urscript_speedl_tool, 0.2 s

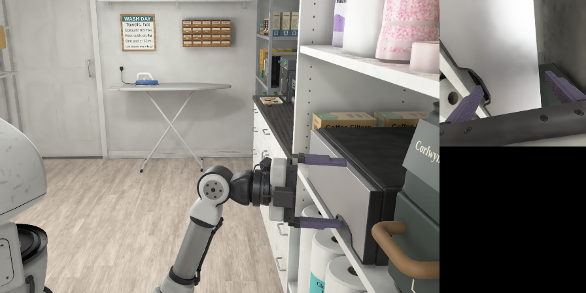R 213 304 726, 99 1 -17, 1 -100 0, 110. Camera 386, 0 28 96, 100 0 0

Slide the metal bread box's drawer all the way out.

speedl(in_tool([-0.004, 0.000, 0.054, 0.00, 0.00, 0.00]), a=5)
rq_move(0)
